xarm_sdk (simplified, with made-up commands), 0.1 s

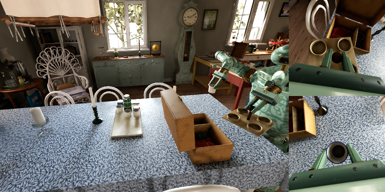R 493 -188 249, 50 2 -86, 6 -100 1, 57. L 525 219 279, 65 5 -76, 9 -100 1, 27. Base. Camera 1149 773 683, -9 -89 -44, -99 12 -3
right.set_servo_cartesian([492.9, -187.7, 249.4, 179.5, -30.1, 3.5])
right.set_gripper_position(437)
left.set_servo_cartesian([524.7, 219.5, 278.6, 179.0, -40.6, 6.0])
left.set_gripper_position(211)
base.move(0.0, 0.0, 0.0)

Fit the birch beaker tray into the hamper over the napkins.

right.set_servo_cartesian([492.8, -188.4, 249.4, 179.6, -30.2, 3.5])
right.set_gripper_position(394)
left.set_servo_cartesian([524.6, 218.7, 279.1, 179.0, -40.6, 6.0])
left.set_gripper_position(0)
base.move(9.3, 54.8, -0.1)
